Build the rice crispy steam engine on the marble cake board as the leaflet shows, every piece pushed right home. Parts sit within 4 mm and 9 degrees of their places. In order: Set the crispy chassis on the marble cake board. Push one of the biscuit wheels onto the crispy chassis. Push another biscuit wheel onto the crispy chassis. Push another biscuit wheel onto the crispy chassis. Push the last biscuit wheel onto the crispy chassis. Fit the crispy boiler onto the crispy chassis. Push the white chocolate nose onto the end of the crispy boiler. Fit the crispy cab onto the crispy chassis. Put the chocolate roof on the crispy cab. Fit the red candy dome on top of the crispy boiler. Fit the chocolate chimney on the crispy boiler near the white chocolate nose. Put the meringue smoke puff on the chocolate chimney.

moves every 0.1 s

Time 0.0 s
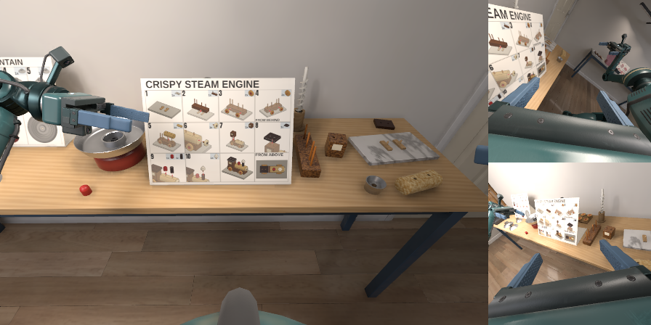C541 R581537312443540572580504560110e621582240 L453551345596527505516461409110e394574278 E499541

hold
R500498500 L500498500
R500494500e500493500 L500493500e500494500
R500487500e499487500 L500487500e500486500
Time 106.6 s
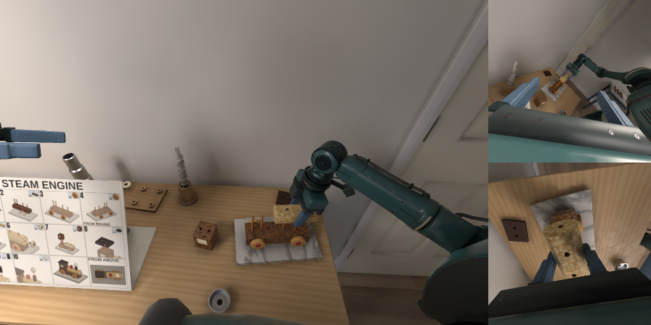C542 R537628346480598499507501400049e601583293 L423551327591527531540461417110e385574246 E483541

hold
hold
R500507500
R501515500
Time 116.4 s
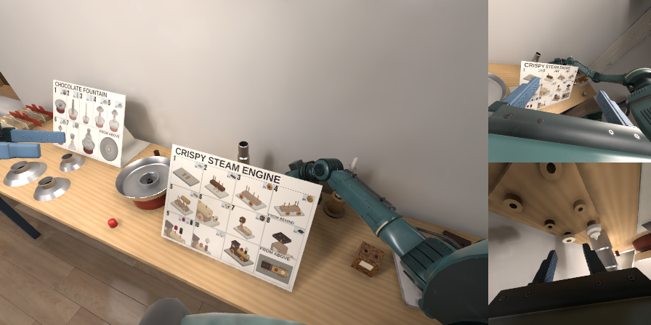C542 R535640395456571555422500437049e585594294 L423551327591527531540461417110e385574246 E483541

R498504503
hold
R499500501
hold
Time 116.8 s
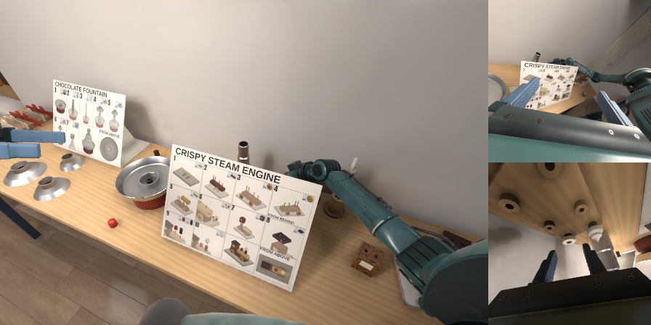C542 R534641396456571555422500437049e584594295 L423551327591527531540461417110e385574246 E483541

hold
hold
hold
R496506506
R491513512
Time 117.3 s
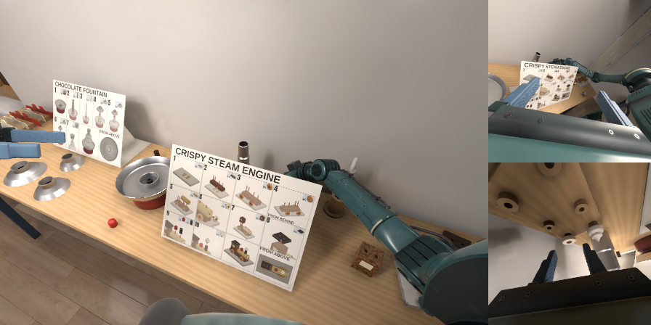C541 R533642397456571555422500437049e582594296 L423551327591527531540461417110e385574246 E483541

R488517516
R488517516501500500500
R490514513
R493511508
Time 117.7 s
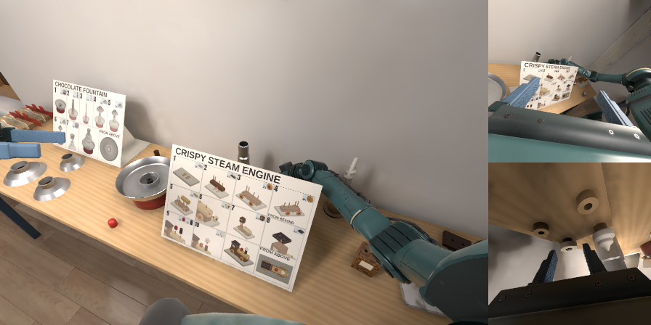C542 R528648403455570555422500437049e573593302 L423551327591527531540461417110e385574246 E483541

R497505504
hold
R500500500
R500500500500500500494
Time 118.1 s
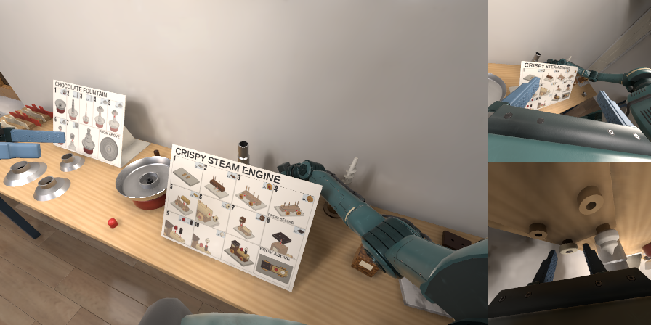C542 R528650405455570555422500437049e571592303 L423551327591527531540461417110e385574246 E483541

hold
R500500500
R500500500500500500494
hold
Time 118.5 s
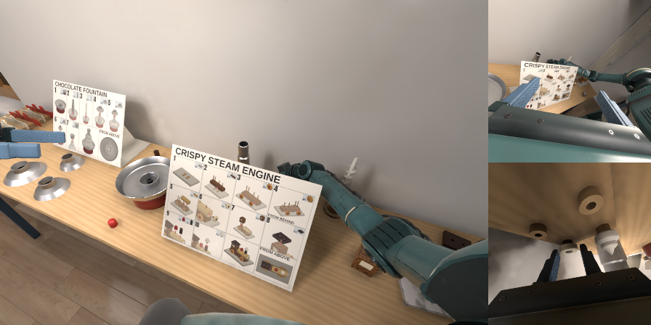C542 R528650405455570555422500437037e571592303 L423551327591527531540461417110e385574246 E483541

R500500500500500500494
hold
R500500500500500500494
hold
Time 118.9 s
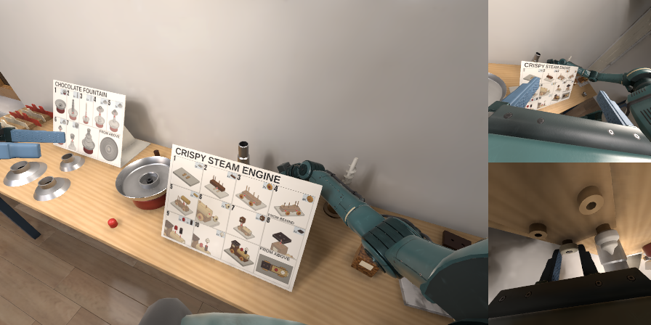C542 R528650405455570555422500437032e571592303 L423551327591527531540461417110e385574246 E483541

R500500500500500500494
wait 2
R500492500
R500483500499501500500
R501471499498502500500
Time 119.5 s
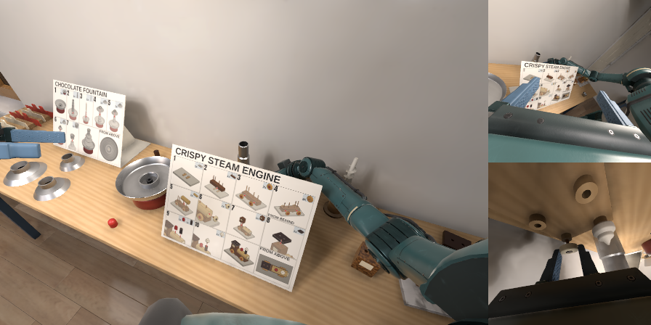C542 R528645404456571555421500438032e572592303 L423551327591527531540461417110e385574246 E483541

R501461499497503500500
R502451499495506500500
R503445498494508499500
R506441496493509499500
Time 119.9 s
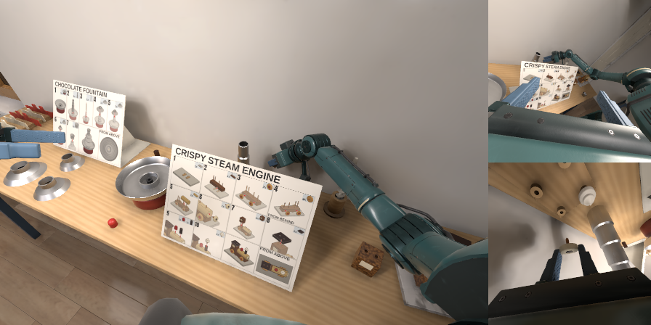C542 R529624403462575554416497446032e578589304 L423551327591527531540461417110e385574246 E483541

R508441493492510499500
R510442490492511499500
R513442488492511499500
R516444485492511499500
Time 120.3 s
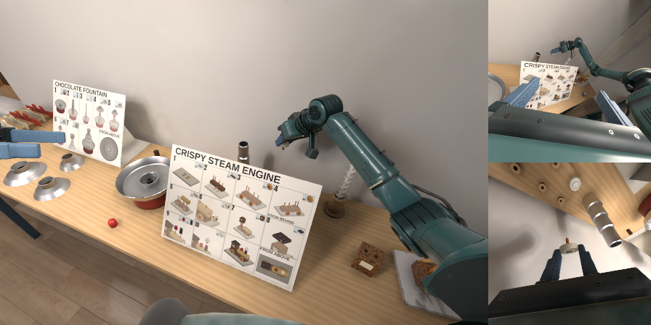C542 R534600398472581551408493461032e582583308 L423551327591527531540461417110e385574246 E483541

R520447481492512499500
R524450477494512500500
R528454474496512501500
R532461472499512503500
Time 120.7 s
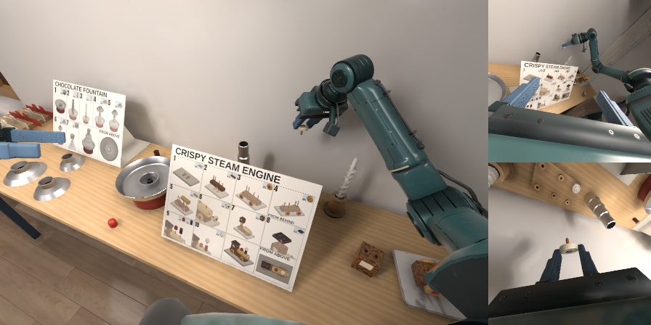C542 R545579388481584550403490479032e588577310 L423551327591527531540461417110e385574246 E483541

R535470470502513504500
R539487468503513504500
R540504466502513503500
R538522466498513501500
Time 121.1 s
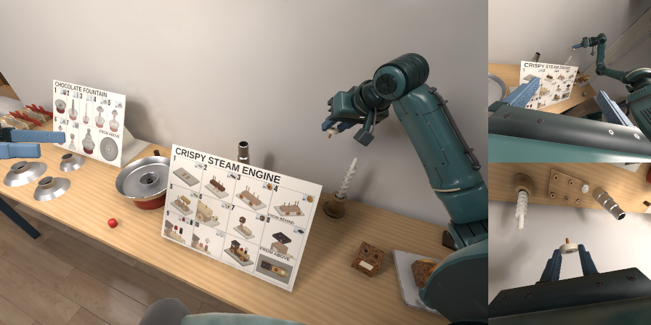C542 R561576375486582556401485497032e601579299 L423551327591527531540461417110e385574246 E483541

R536534466494512498500
R533541466491512496500
R531545465488511495500
R528547465487510495500e508511467
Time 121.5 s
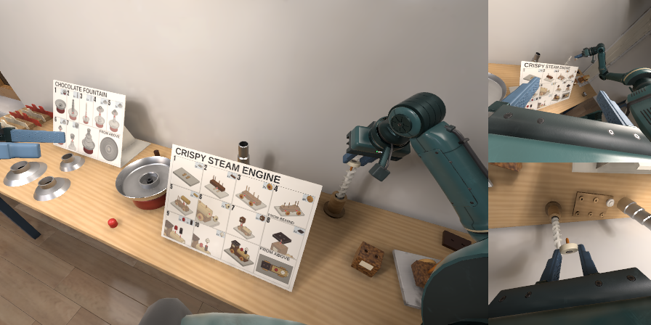C542 R574593360500589546402492515032e609583283 L423551327591527531540461417110e385574246 E483541

R526546467488510495500
R520540472490508495500
R515532478492506496500
R508517488
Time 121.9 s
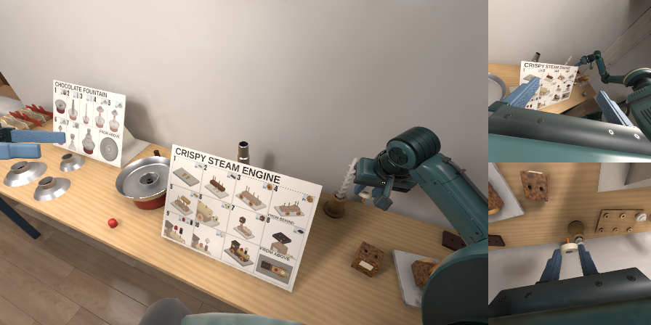C542 R581608350509593534403500526032e610587271 L423551327591527531540461417110e385574246 E483541

R503506496498501500500
hold
hold
B500499499
